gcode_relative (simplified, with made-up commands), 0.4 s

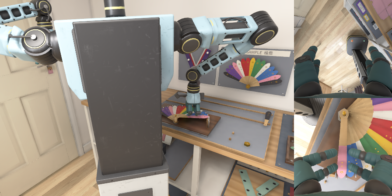R 225 -337 849, 0 0 -100, 97 -23 0, 20, tips 19 -18 109, 19 18 109, -19 19 109, -19 -19 109. L 363 306 1165, 0 0 -100, 0 -100 0, 112, tips 19 66 131, 19 -66 131, -19 -66 131, -19 66 131. Base. Camera -574 8 1322, 91 -13 -40, -16 -99 -5

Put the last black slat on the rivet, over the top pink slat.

T1 G91 G1 X-14.8 Y-90.4 Z6.4 A0.2 B0.1 C13.9 S20.3
